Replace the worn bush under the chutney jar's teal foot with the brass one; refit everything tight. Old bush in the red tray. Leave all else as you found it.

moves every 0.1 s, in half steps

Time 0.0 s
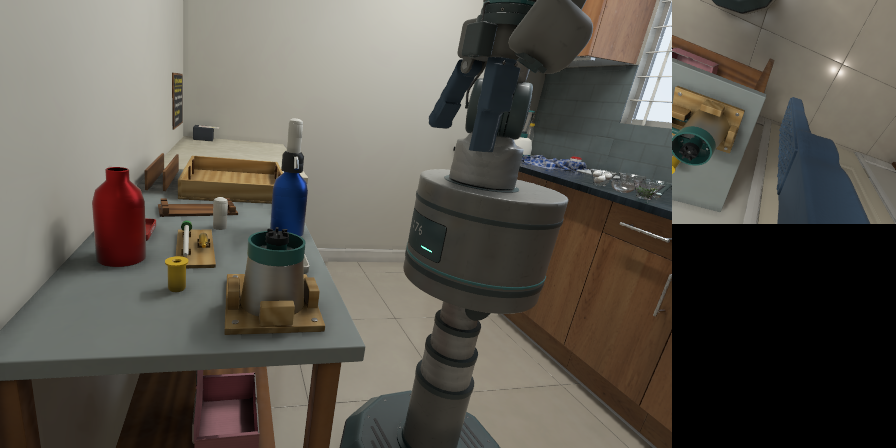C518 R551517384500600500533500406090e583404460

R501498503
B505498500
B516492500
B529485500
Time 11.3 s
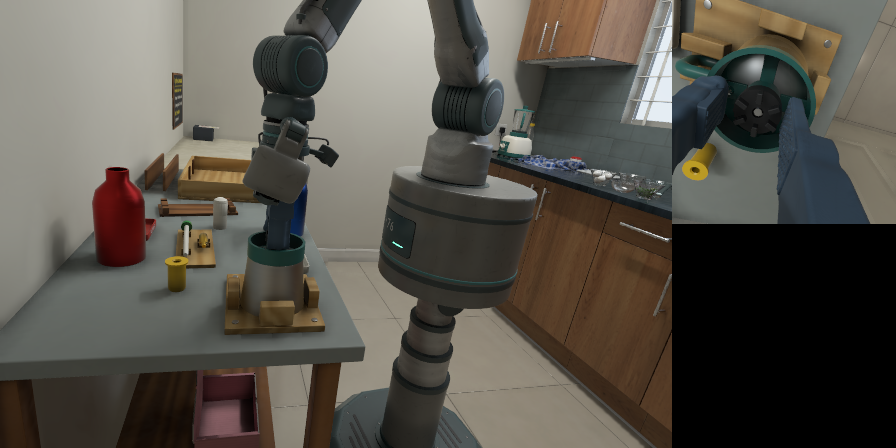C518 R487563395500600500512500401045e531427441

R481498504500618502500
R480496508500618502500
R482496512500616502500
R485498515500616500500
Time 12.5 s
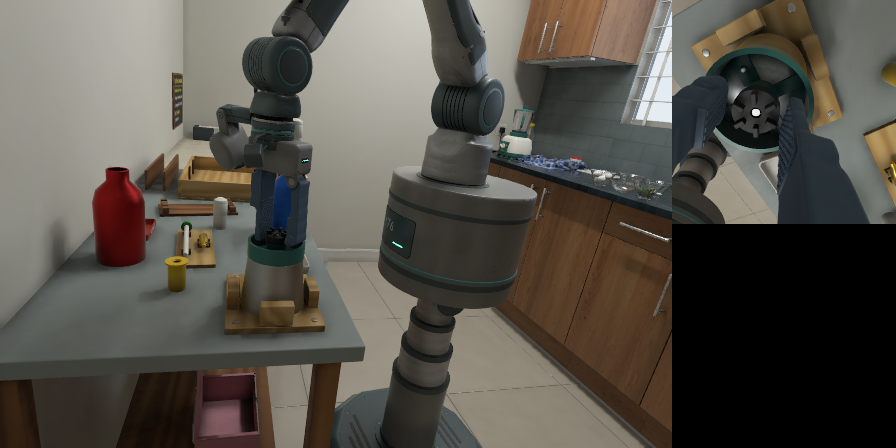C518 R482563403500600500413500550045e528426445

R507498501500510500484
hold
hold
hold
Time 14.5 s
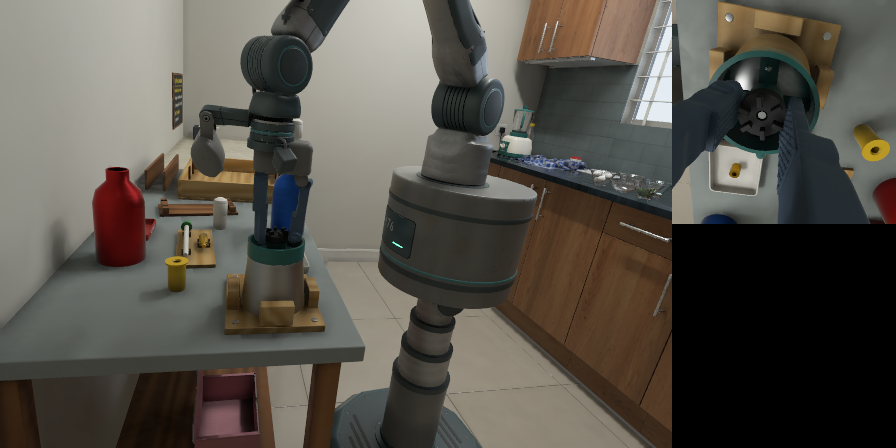C518 R482563399500600500402500479034e528427443

R508494487498384500500
R510496489498384499500
R513496489500384500500
R515496492500384500500
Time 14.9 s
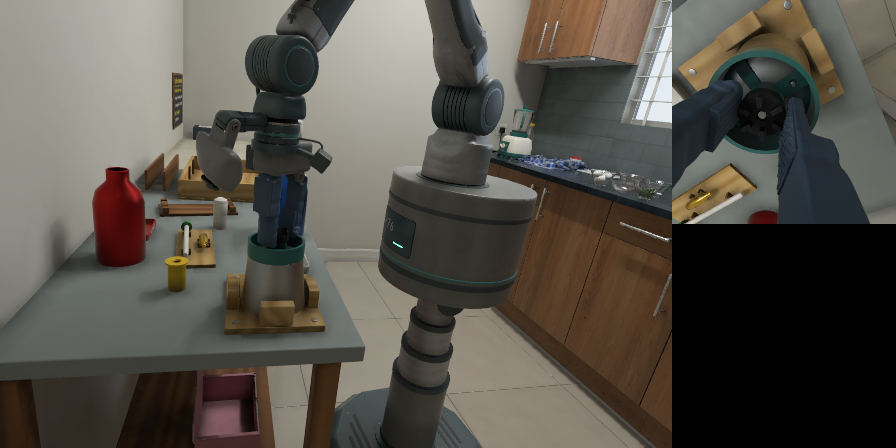C518 R484563396499600500452500412034e529427442

R518496497499382498500
R518496501499382498500
R517496505502384498500
R518496509502384498500
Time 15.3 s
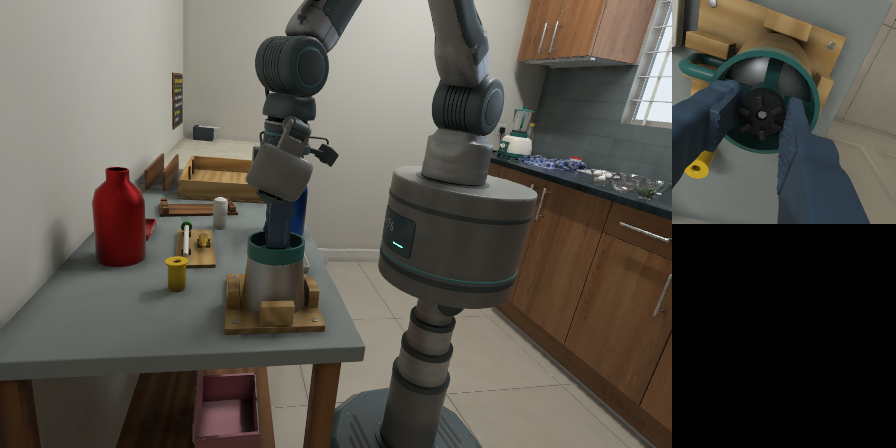C518 R487563396500600499535500406034e531426442

R516496510501384498500
R515496514501384498500
R512496517503382500500
R507496518500382500500
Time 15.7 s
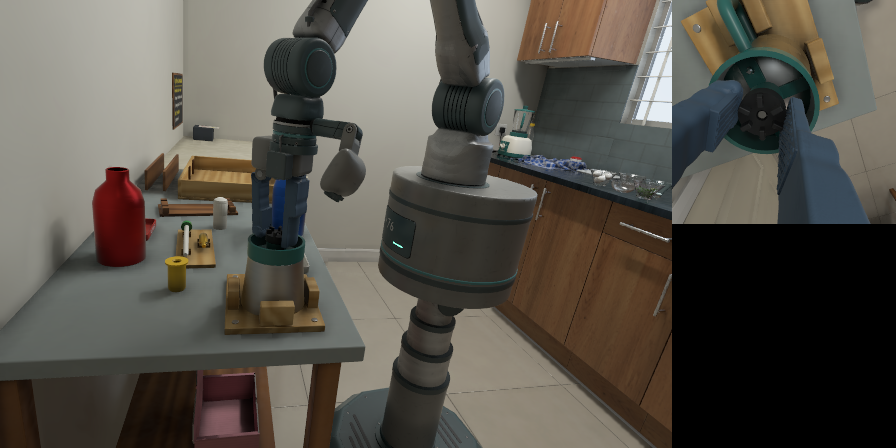C518 R490563399500600500594500466034e532425443

R503496519500384500500
R501496520500384500500
R497496520502382500500
R492496519502382500500
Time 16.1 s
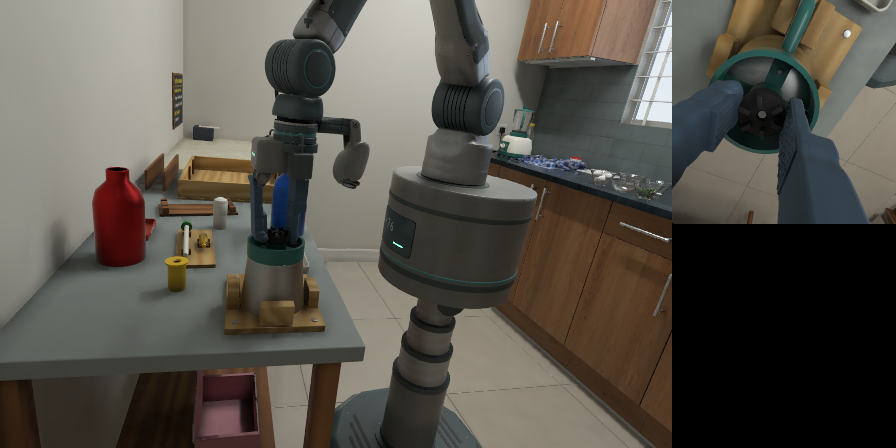C518 R490563402501600500587500549034e532424445

R491496516502384501500
R488496513500384500500
R485496511500384500500
R484496509500386500500
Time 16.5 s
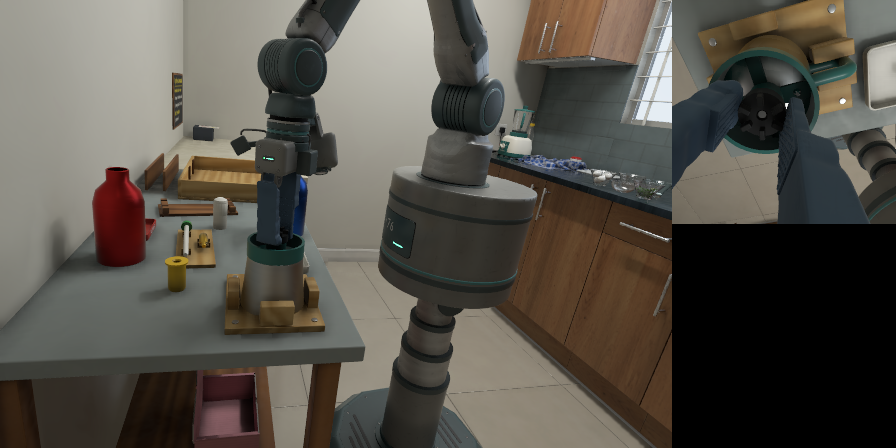C518 R487563404501600500520500598034e531424446

R485496505501392502500
R486496501500404502500
R490496499500426502500
R494496500499446502500
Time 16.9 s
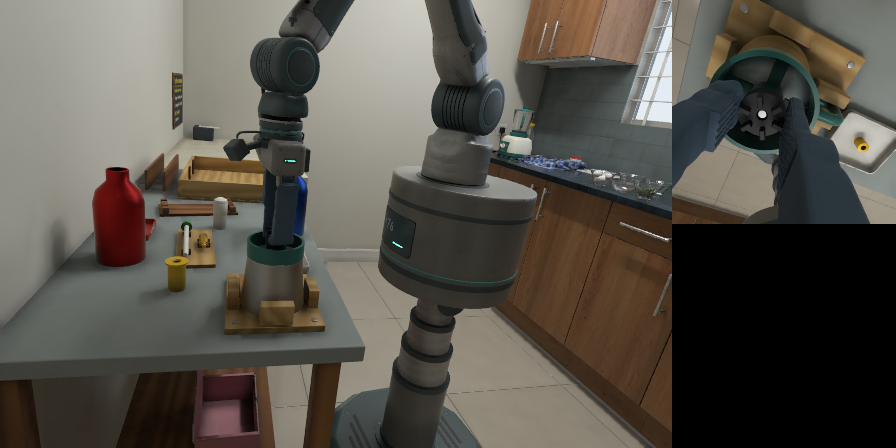C518 R484563404500600500458500591034e529425446

R497496501500470500500
hold
hold
hold
R502496501500500500511
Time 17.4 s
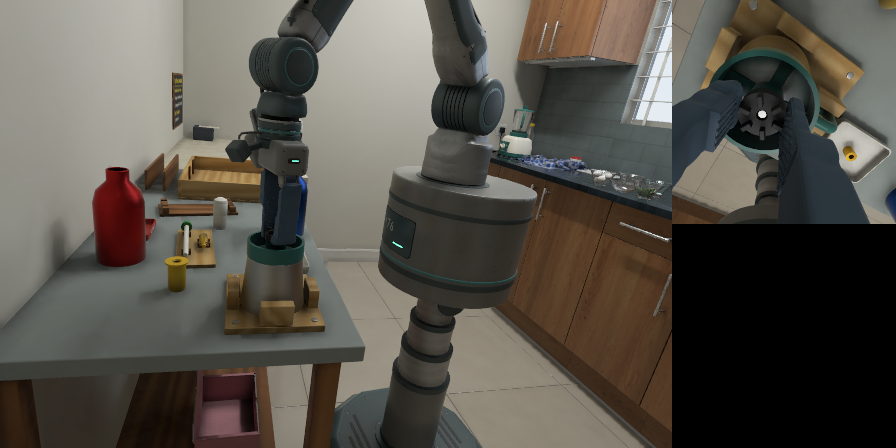C518 R484563404500600500451500587034e529425446

hold
hold
hold
R501496503
hold
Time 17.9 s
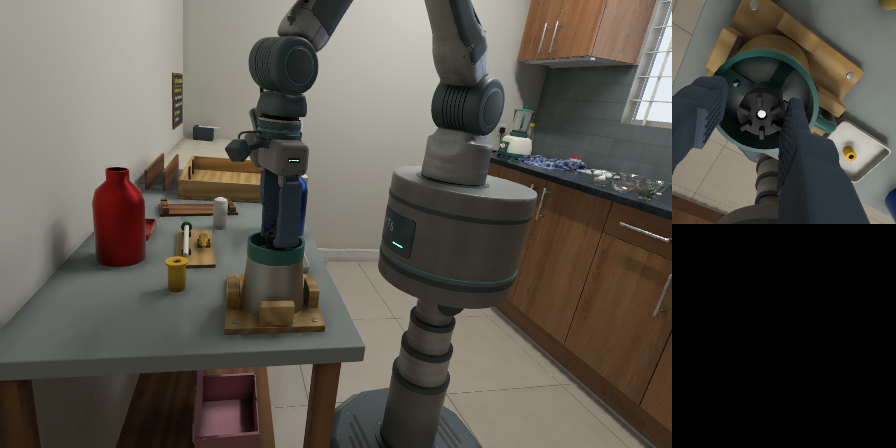C518 R484563404500600500450500587045e529425446

R501496505499512502500
R504498509499530502500
R510498512500552500500
R513498510500574500500
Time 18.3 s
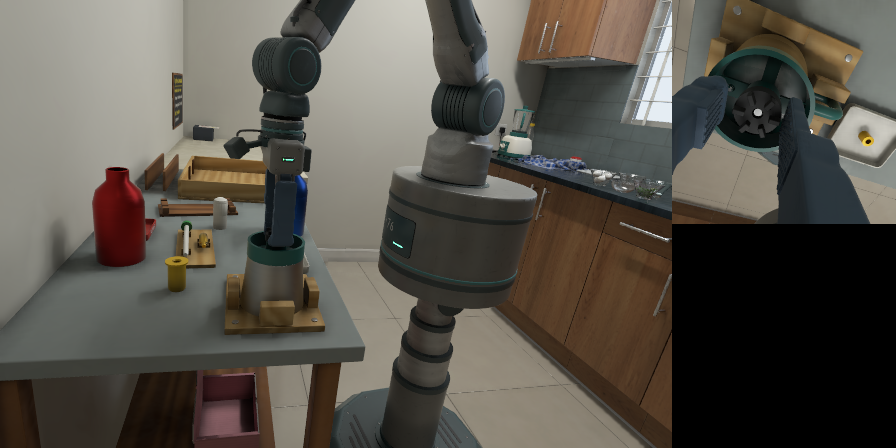C518 R485563405500600500477500597045e530424446

R517498505500594500500
R522498499500606500500
R522498495500614500500
R519496494500616500500
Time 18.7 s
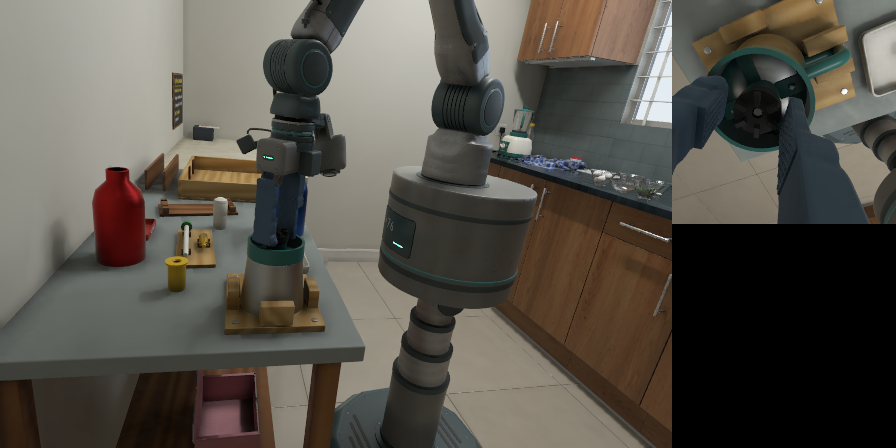C518 R489563405500600500553500585045e532423446

R517496490500616500500
R515496486500616500500
R510498482500618500500
R506498480500618500500
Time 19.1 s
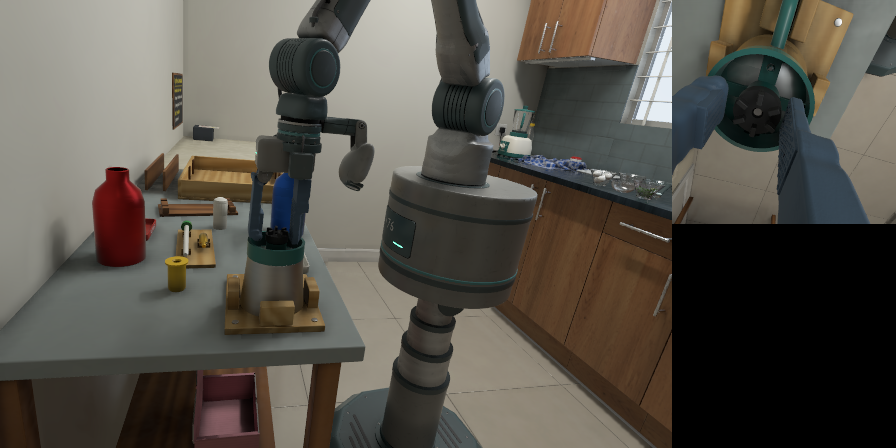C518 R491563401500600500599500515045e533423444

R501498482500616500500
R497498482500616500500
R493496483500616500500
R488496485499616503500
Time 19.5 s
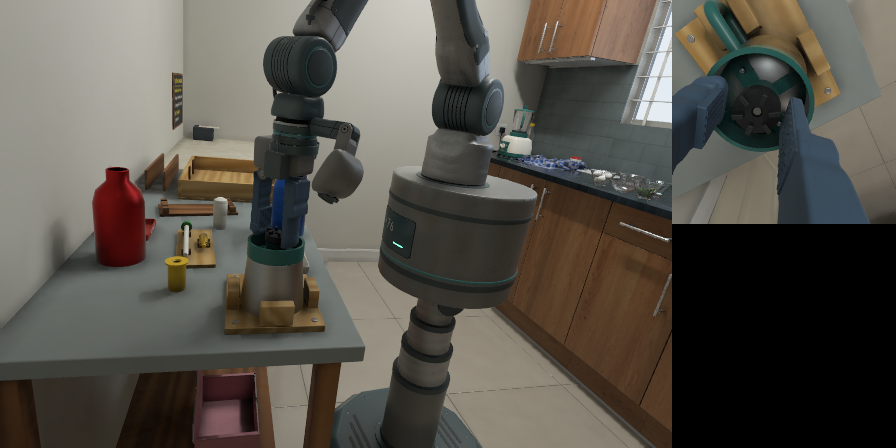C518 R490562396500600501576500436045e533425442

R486496490499616503500
R484498493499616501500
R480498497500618500500
R478498501500618500500
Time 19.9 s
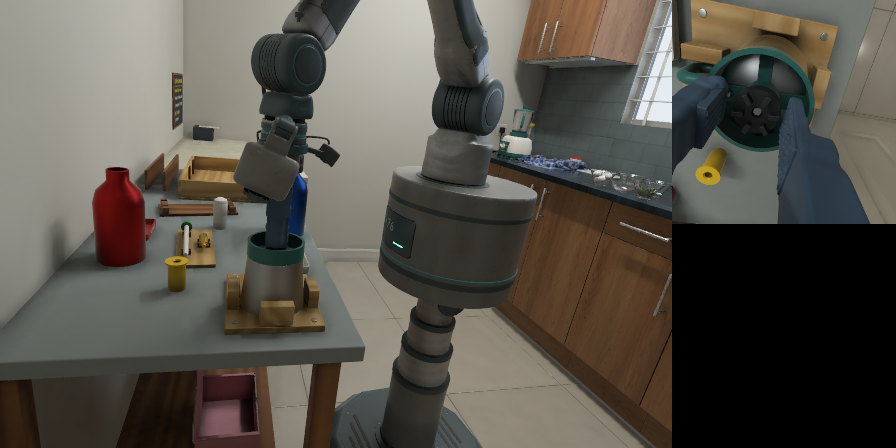C518 R486563395501600500500500400045e531427441

R479498506500616502500
R483496510500616502500
R486496515501616502500
R487496517499616503500
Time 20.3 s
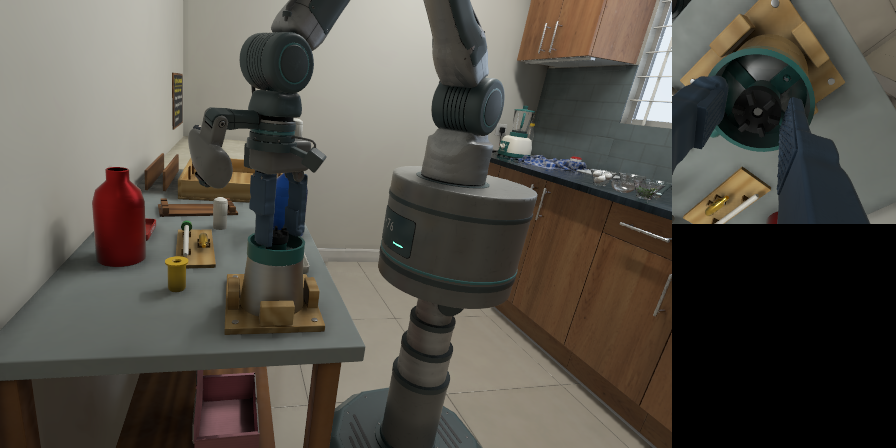C518 R482563397500600500425500434045e529428442

R489498521500616503500
R494498523500616500500
R497498523500612500500
R502496521500602500500
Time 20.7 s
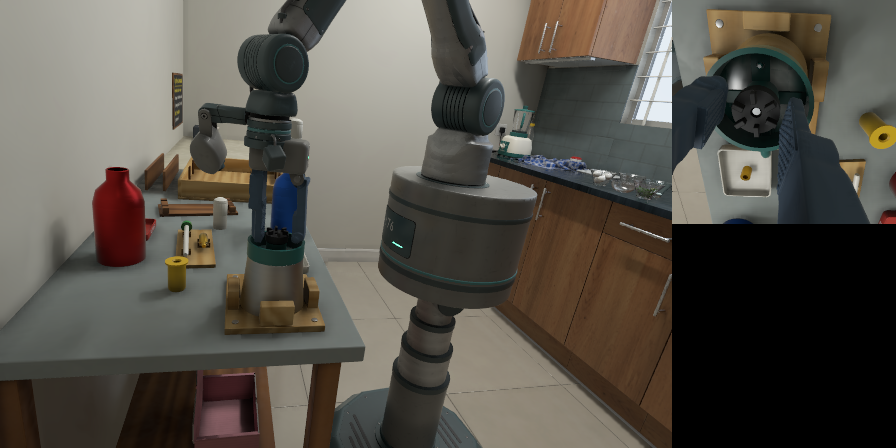C518 R481563401500600500401500512045e528427444

R506496516500584502500
R507498513500564502500
R507498508500540500500
R506498504502518499500
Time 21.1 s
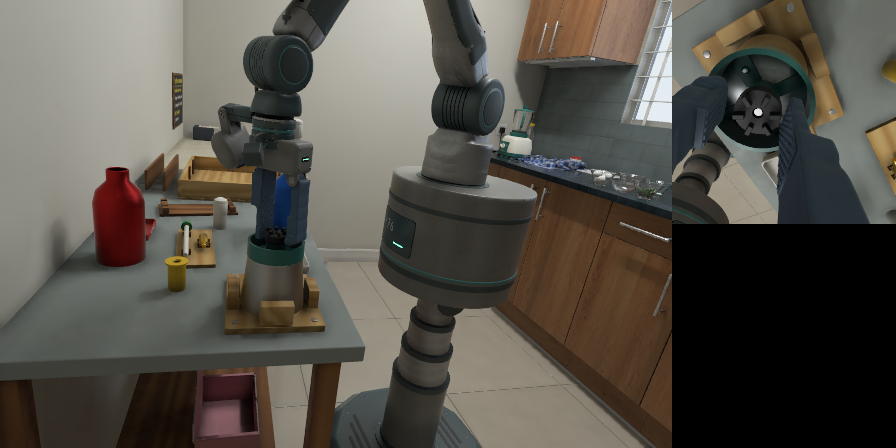C518 R482563403500600500414500551045e528426445

R505496502502504499484
R504498500
hold
hold
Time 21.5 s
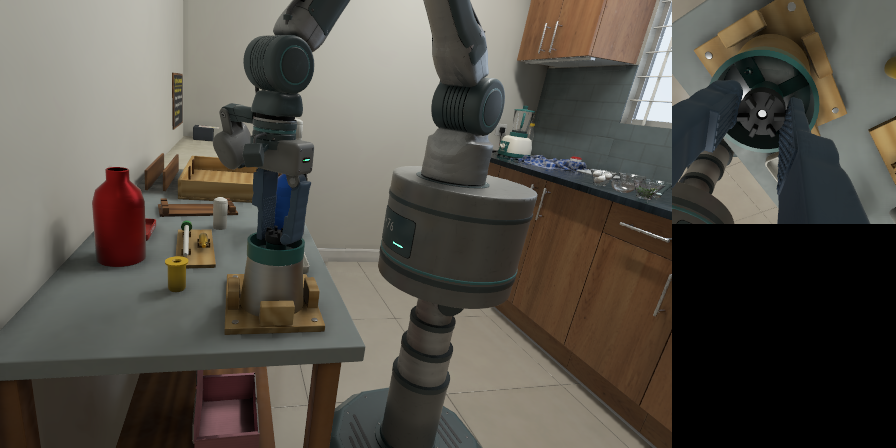C518 R482563402500600500414500551034e528426445

hold
hold
R501496502498500501494
hold
hold
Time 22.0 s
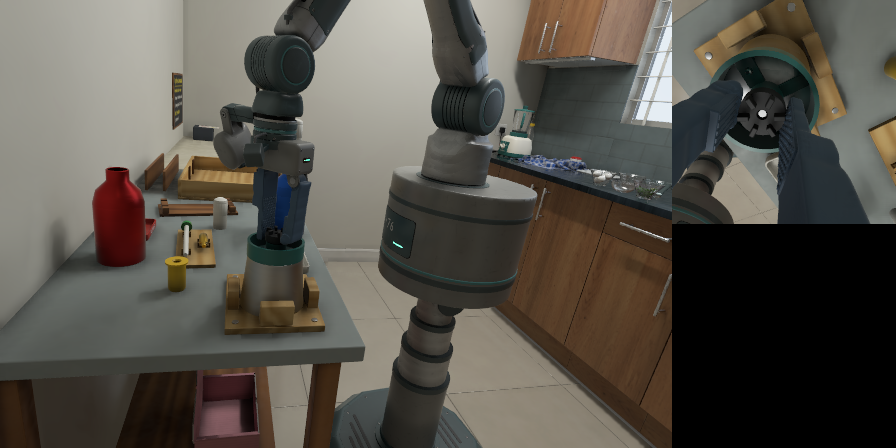C518 R482563402500600500414500551034e529426445

R500496500500480500500
R498496497500458500500
R499496494499436498500
R498496490499416498500
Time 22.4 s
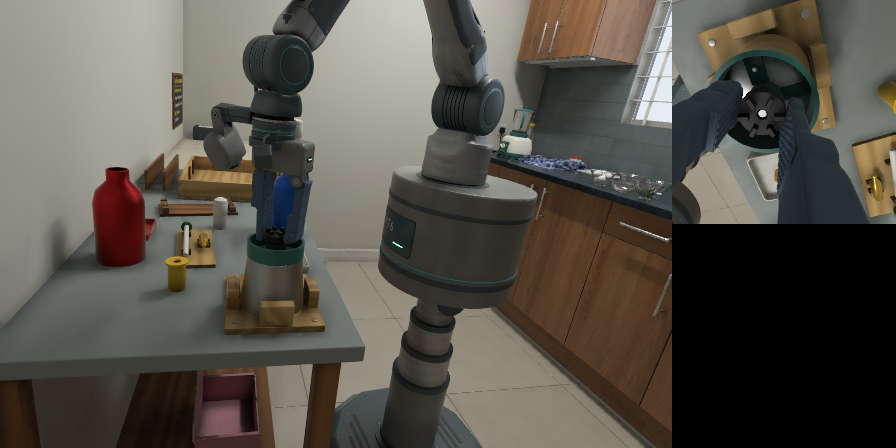C518 R482563401500600500403500525034e528426444

R501496487498400501500
R505496486498390500500
R508496487498384500500
R510496489499382497500
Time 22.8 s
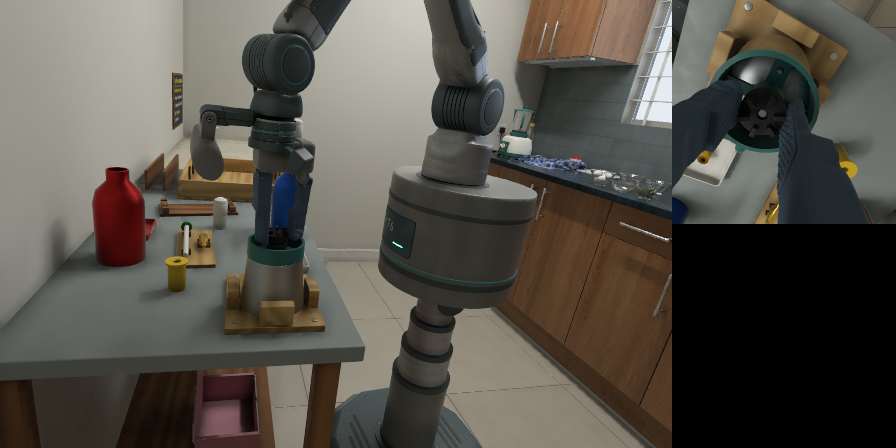C518 R482563398499600500414500449034e529427443

R512496491499384497500
R517496494500384497500
R518498497500384500500
R520498501499384498500
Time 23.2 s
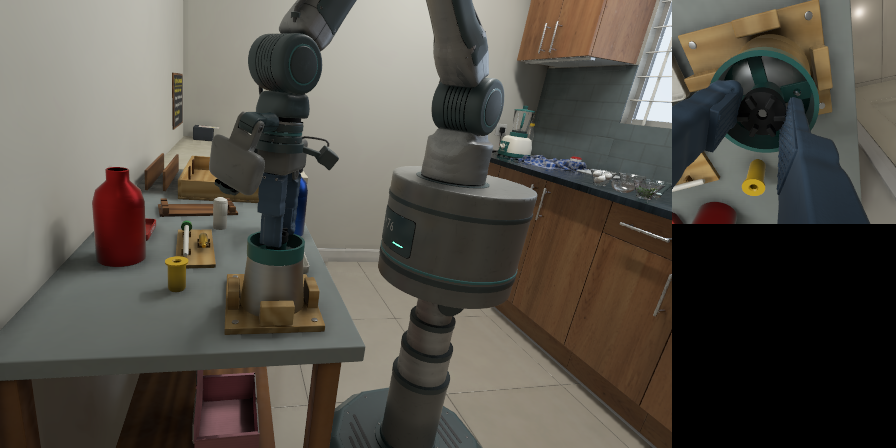C518 R485562396500600500472500404034e530426442

R519496505502382498500
R518496507502382498500
R515496512501384498500
R513496514501384498500
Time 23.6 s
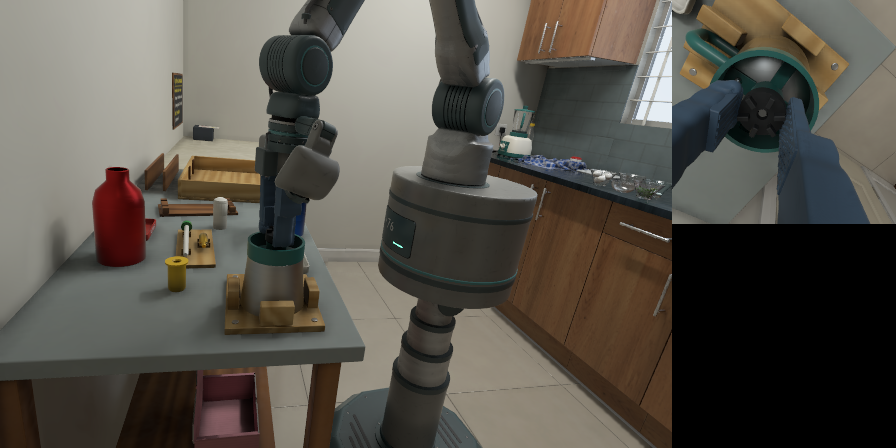C518 R489562397500600499563499422034e532425442

R510496516501384498500
R507496518500382500500
R504498521500382500500
R501498520500384500500
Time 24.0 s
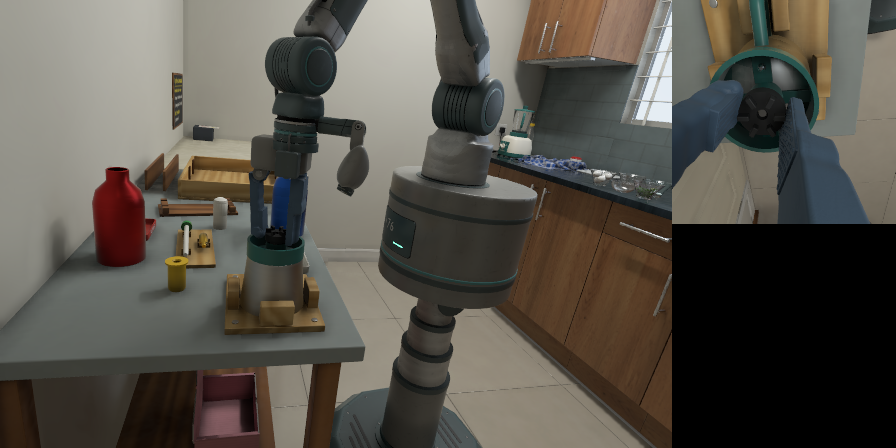C518 R490562399500600499599500487034e533424444

R497498520502384500500
R494496519502384500500
R491496516500384500500
R488496514500384500500
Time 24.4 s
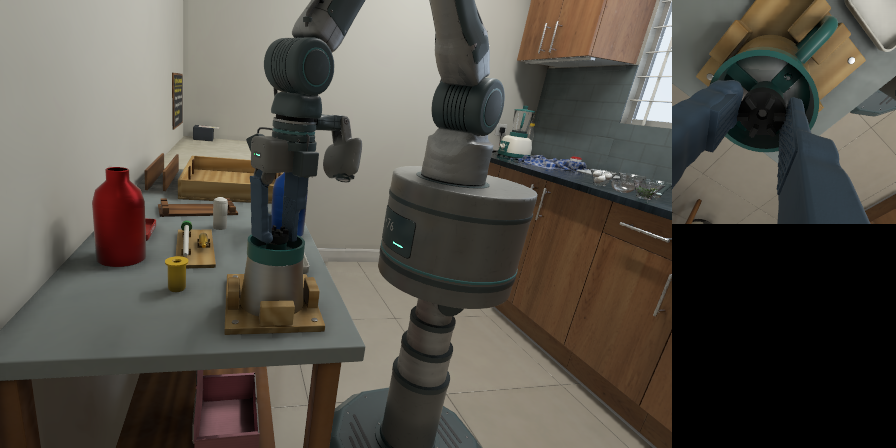C518 R489562403500600500568500574034e532423446

R485496511500382500500
R483498507500384500500
R485498505500394500500
R486498501500406502500
